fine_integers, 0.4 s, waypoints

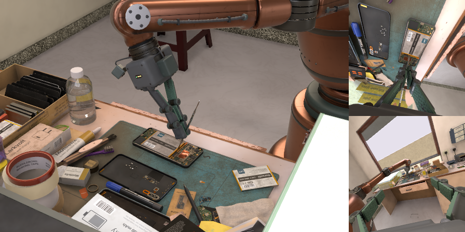R 572 -129 1073, 14 99 -7, 98 -15 -15, 138. L 604 660 834, -40 24 -89, -51 -86 0, 3. Camera 580 1456 1419, 4 -82 -57, -100 -4 -1
57159,-12858,107265,-14276,-10631,-11632,13800,60392,65994,83353,-28299,7796,6942,256

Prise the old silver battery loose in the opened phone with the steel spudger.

57165,-12856,107251,-14272,-10629,-11636,13800,61151,65595,83410,-27513,7637,8643,0
